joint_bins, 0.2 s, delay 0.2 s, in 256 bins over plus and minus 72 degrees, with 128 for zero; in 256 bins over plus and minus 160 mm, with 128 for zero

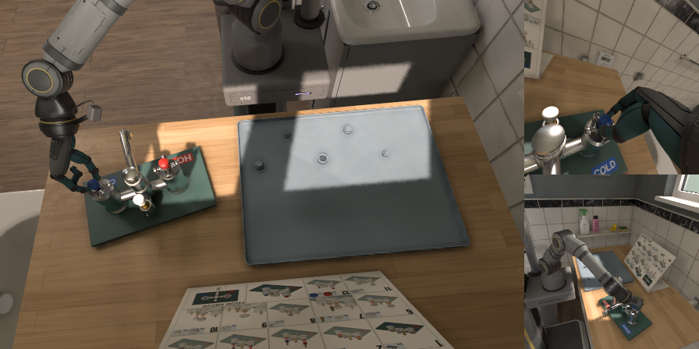R joints 53 32 -3 86 49 42 -47, 449 -372 976, 19 29 -94, 84 -54 0, 8, tips 13 25 104, 13 54 105, 6 37 56. Torso joints 538. Base. Camera 747 -16 1600, -42 0 -91, 7 100 -3

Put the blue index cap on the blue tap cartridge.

128 128 128 128 128 128 127 0 128 128 128 128 128 128 128 128 128 128 128 128 128
